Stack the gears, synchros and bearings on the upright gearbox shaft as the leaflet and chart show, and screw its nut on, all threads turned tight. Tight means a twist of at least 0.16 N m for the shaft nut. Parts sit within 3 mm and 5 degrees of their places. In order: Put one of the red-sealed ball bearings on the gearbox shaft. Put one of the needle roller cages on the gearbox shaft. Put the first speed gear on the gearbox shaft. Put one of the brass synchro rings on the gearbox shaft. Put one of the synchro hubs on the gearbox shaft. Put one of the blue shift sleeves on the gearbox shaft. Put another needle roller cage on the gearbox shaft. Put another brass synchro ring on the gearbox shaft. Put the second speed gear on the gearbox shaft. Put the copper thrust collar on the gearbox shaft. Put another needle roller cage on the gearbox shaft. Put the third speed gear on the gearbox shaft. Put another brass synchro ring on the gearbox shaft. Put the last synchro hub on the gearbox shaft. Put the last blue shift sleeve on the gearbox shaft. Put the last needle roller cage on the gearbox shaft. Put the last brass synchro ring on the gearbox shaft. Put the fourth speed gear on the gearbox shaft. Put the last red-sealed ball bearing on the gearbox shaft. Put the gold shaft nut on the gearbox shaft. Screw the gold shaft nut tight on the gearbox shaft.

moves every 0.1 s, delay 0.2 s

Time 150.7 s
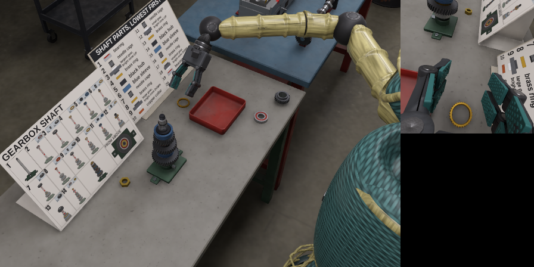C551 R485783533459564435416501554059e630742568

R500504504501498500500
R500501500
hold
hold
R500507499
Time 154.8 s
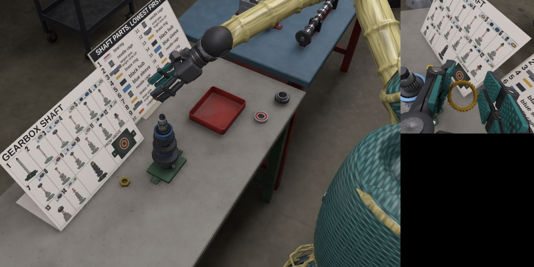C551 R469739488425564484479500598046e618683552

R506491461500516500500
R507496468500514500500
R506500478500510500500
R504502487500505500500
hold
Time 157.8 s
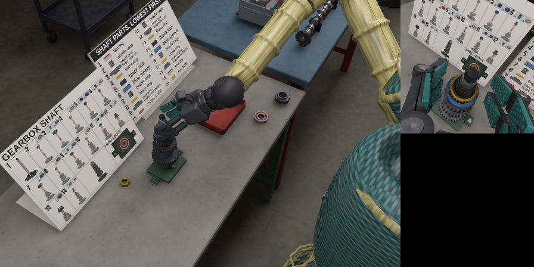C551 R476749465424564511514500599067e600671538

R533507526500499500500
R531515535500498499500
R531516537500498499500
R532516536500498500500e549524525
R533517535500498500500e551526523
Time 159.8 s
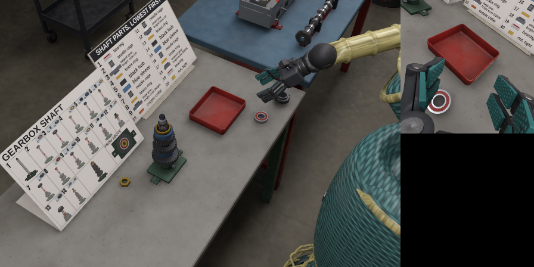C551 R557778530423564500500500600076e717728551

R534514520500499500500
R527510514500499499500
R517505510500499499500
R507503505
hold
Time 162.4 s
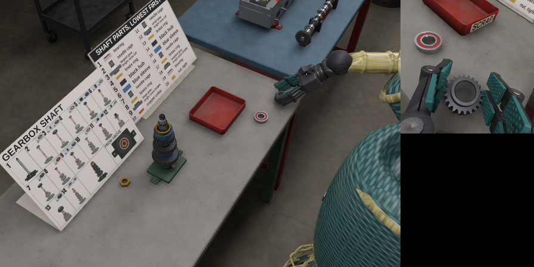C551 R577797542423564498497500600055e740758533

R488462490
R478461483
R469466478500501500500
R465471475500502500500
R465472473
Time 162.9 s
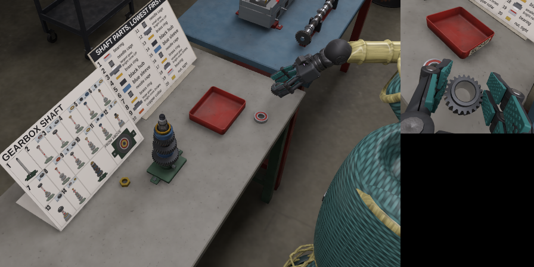C551 R569780536424565498498500600055e735751539

R466471473500502501500
R465471474
R465471474500501501500
R465471473500502500500
R465471473500502500500
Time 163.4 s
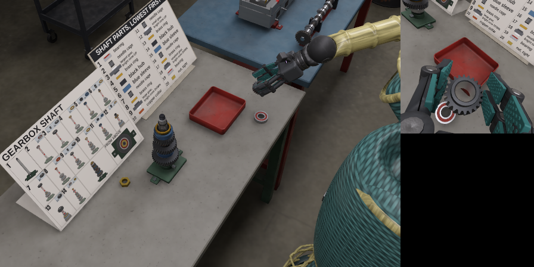C551 R550765522424565501501500600055e712721553

R464472473500502500500
R464473473
R464472473501501501500
R464474473501502501500
R463476473500502501500
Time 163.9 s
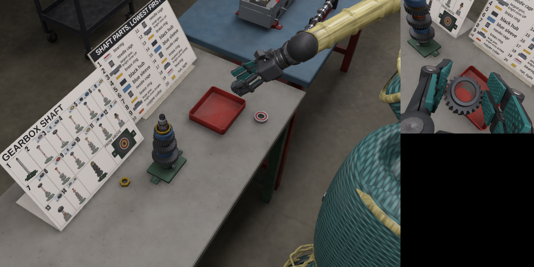C551 R530750507424565503505500600055e683693557

R463477473500502501500
R463478472e451472489
R462479470500501500500e449474487
R461482471500502500500
R460484471500502501500
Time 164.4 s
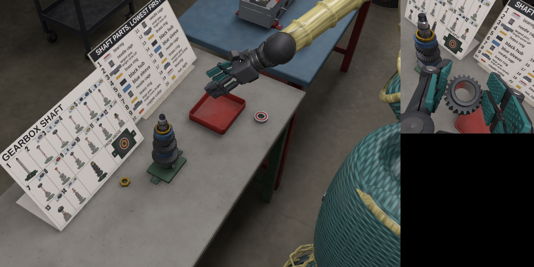C551 R509737492424565507508500600055e655673551

R460486471500502501500
R460489470500502501500
R460492469500502500500
R462496471
R466499475500501501500
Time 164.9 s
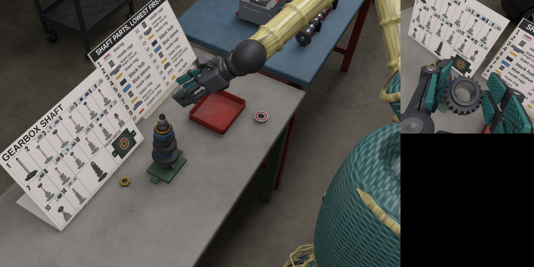C551 R487730476424565510513500599055e626660540

R475501482
R485501489500501501500
R494500495
hold
hold
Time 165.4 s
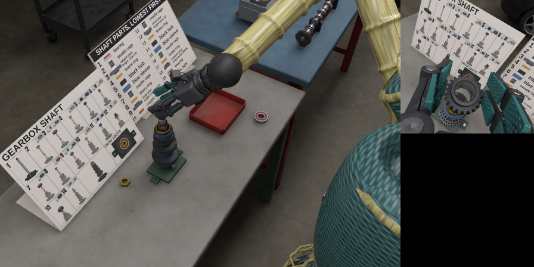C551 R472730465424564511515500599055e607657530

hold
hold
R500506500
R500514501
R500519501
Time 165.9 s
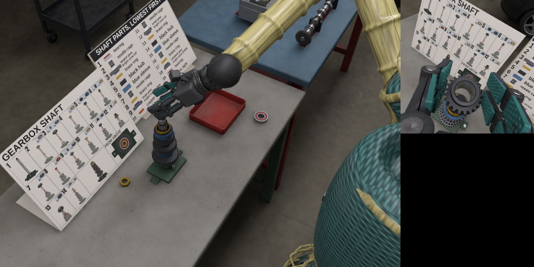C551 R472730465424564511515500599055e606657530

R500520500
R501519499
R501517499
R500516499
R500515500
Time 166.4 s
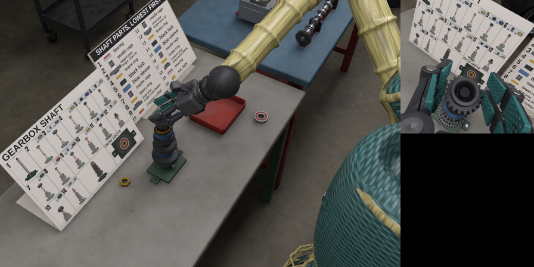C551 R472741465424564511515500599055e602661531

R500513500
R501509500
R501504499
hold
hold
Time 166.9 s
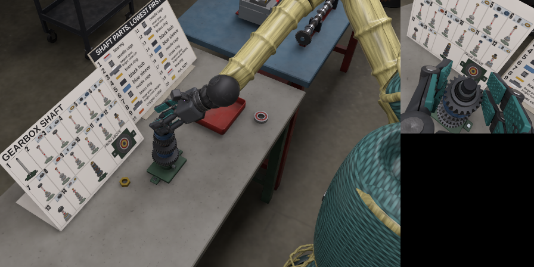C551 R472748465424564511515500599055e599665533

R500500500
R500501500500500500520
hold
hold
hold
R501499500
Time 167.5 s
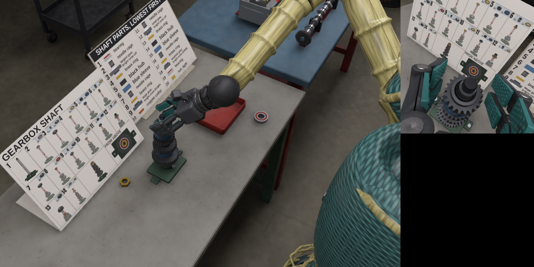C551 R472748465424564511515500599075e599665533

R507496499
R515492498
R527487498
R536485500500499500495
R538490509500497500500
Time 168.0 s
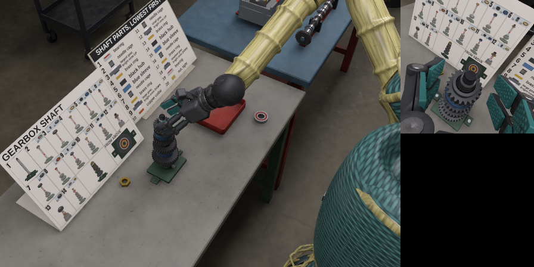C551 R477746465424564511515500599075e602664534

R537497520500495499500
R537504527500492499500
R538508530500490500500e559523529
R539511530500490500500e561527527
R538515531500490499500
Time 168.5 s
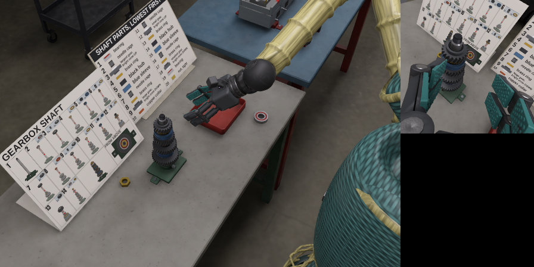C551 R498744474423564504505500600070e626664543

R537517529500490499500
R536519528500489500500
R536522529500489500500
R535524528500490499500
R534525527500490499500
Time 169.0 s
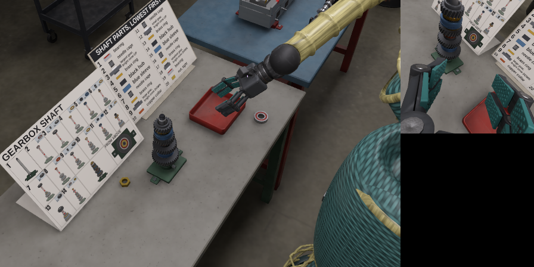C551 R519753490424564488484499599070e659679555

R534527526500490499500e548532503
R533529526500490499500e546541504
R532530526500490499500
R531531525500489500500
R531532523501489500500
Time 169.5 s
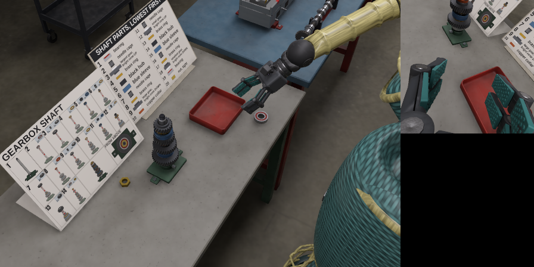C551 R538768505428564474466500594070e688697557

R528530522501491499500
R524526518500492499500
R516519512500494499500
R510512507501496499500
R504505503501498500500
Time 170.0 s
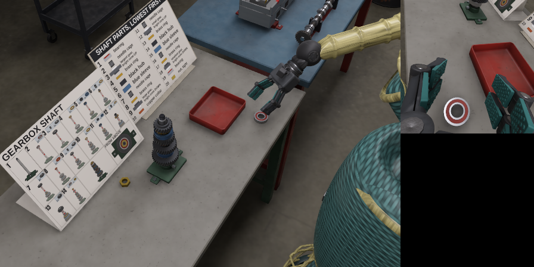C551 R554784517433564461450501587070e708723555

hold
R499500500
hold
hold
hold
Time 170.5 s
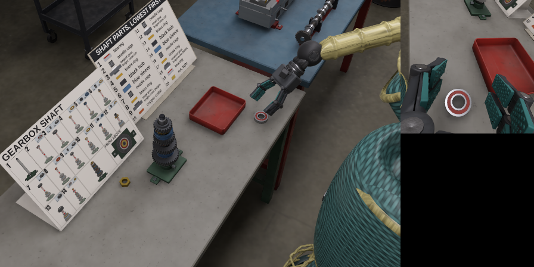C551 R555786518434564460448500585070e711726555

R500507500
R500515500
R500523499
R500526499
R500521499
R500514500
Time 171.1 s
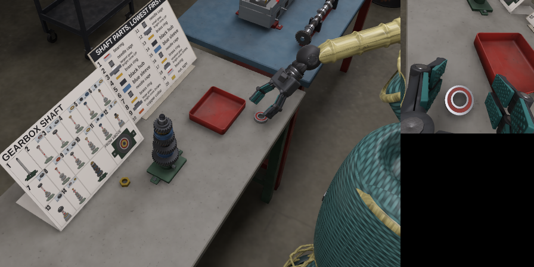C551 R555792518435564460448500585070e709726555

R500506500
hold
hold
R500499499500500499466
hold
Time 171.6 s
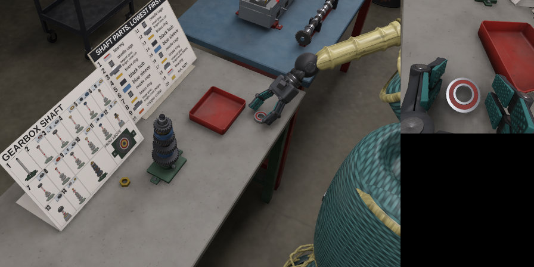C551 R555799518434564460448500585070e707727556

hold
R500500500
R500495500
R500487499
R495474496
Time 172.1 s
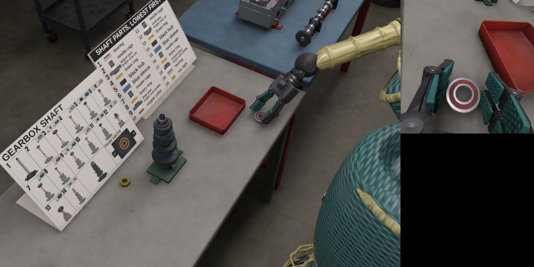C551 R556799518435564460448500585051e707727556

R488461492
R479457486500502500500
R470460481500506500500
R466464478500508501500
R465465476500509501500
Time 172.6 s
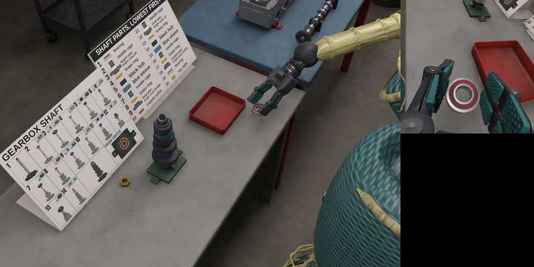C551 R551783515435565461449500586051e704720557

R464464476500510501500
R464464477500510500500
R464465476500510500500
R464466476500510501500e453443480
R463467476500510501500e455458483
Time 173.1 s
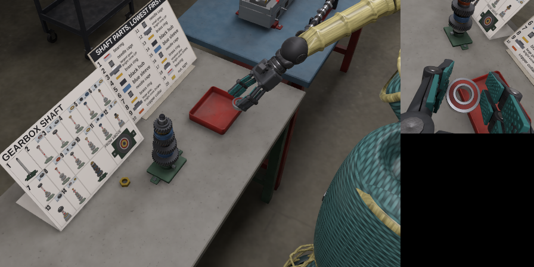C551 R531764503429565473465500594051e680689556

R463468476500510500500e457470487
R462469476500510500500
R461470475500510501500
R460472474500511501500
R460475473500510501500
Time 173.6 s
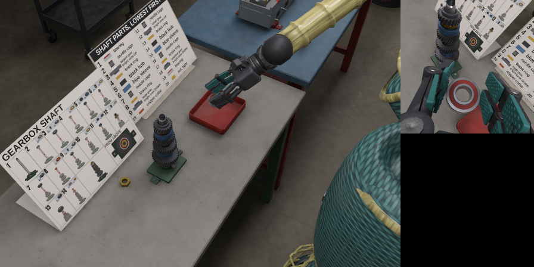C551 R511746490425565487483500599051e655665546

R458478473500510501500
R457482473500510500500
R457487473500510500500
R460493474500509501500
R468498479500507501500
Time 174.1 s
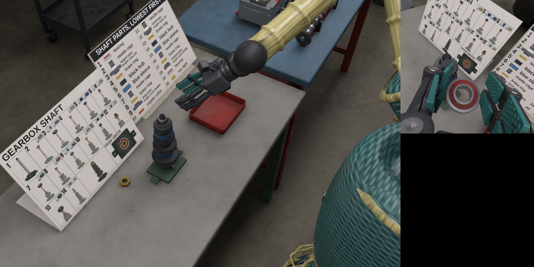C551 R487733475424565502503500600051e627651532

R479502487500504501500
R490502494500502501500
R497500498
hold
hold
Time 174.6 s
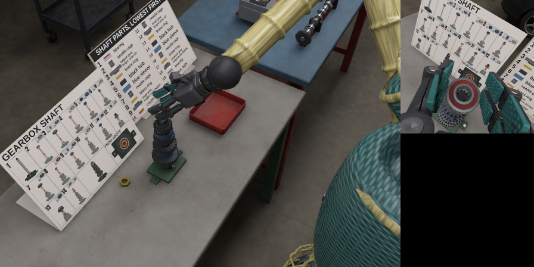C551 R472732465424564511514500599051e608647521

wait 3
R500500500
hold
hold
R501500500
hold
R500501500
R500506500
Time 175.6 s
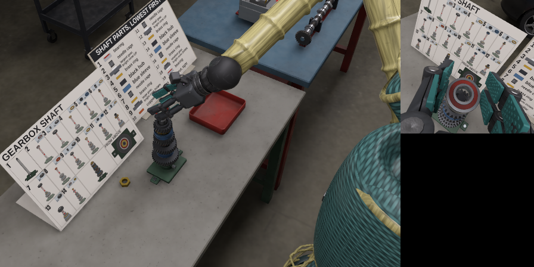C551 R472732465424564511514500599051e608647521

R500513500
R500517500
R500517500
R500513500
R501510500
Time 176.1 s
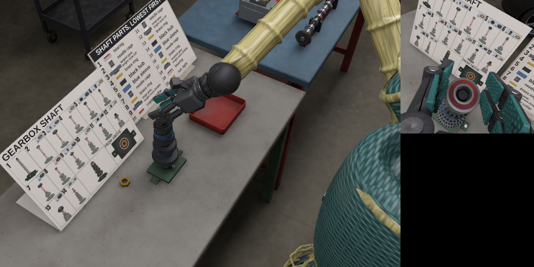C551 R472738465424564511514500599051e605650522

hold
R500501500
hold
hold
R500501500500500499519
hold
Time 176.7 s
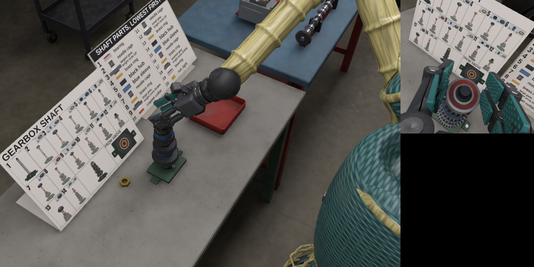C551 R472741465424564511514500599051e603652523

hold
hold
R500496500
R500489500
R500480500
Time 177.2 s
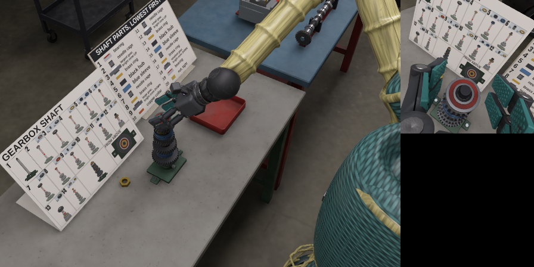C551 R472742465424565511514500599070e603652523

R500472499
R500473499
R500480499
R499489500
R499496500
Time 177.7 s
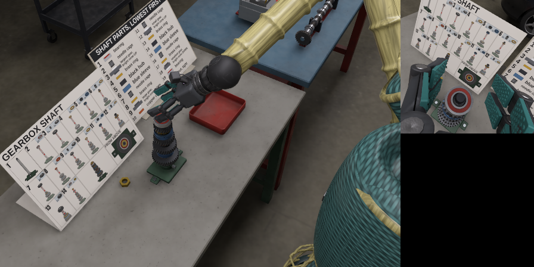C551 R472731465425565511514500599070e608647520

R500499499
hold
hold
R500499500
R500492500e500492500
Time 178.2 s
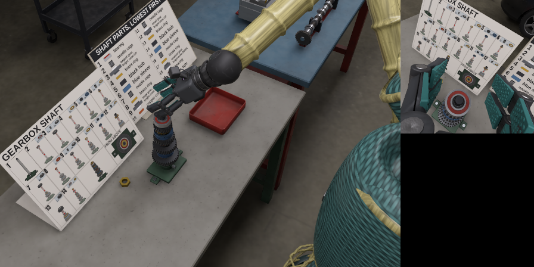C551 R472728465424565511514500599070e610646520

R500483500e500483500
R500477499e500478500
R500475499e502478499
R500478500e501480499
R500480500e500481500
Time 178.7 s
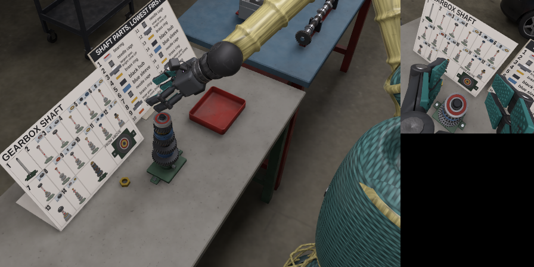C551 R472720465424565511514500599070e610639520

R500481500e500480500
R500482500e499481500
R500487499e497483502
Re497491501
hold
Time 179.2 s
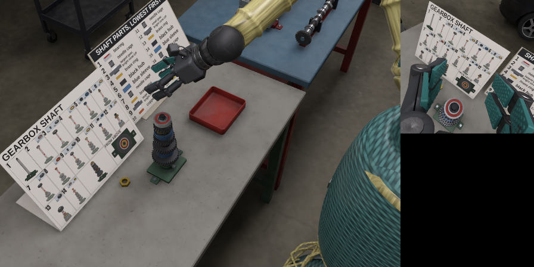C551 R472709465424565511514500599070e610628519

R500500500
hold
hold
B500500501
B501500507
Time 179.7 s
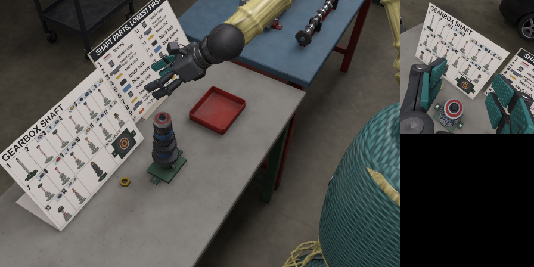C551 R472708465424565511514500599070e610626520

R500500500 B502500517
B502500528
R498501498 B503500539
B504500548
B505500557
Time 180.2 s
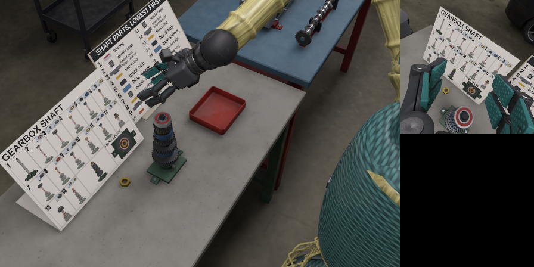C551 R467708456424565506508500600070e603626519

B505500564
R500499499 B506501570
R500499498 B507501574
B506501575
B506501576
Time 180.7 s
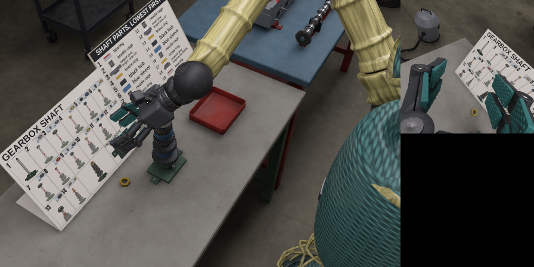C551 R452708415425565487483500599070e570626511

B506501575
B506501572
B506501568
B505501561
B504500553
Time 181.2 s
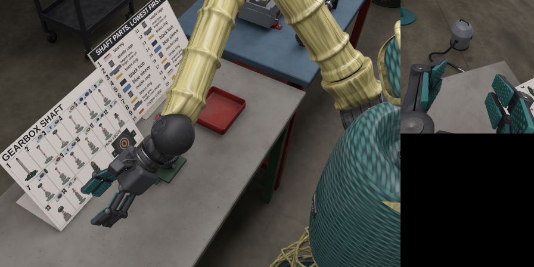C551 R448708370431565469459500591070e534626490

R501499501 B504500544
B503500535
R500500501 B502500524
R501499501 B501500513
R501499502
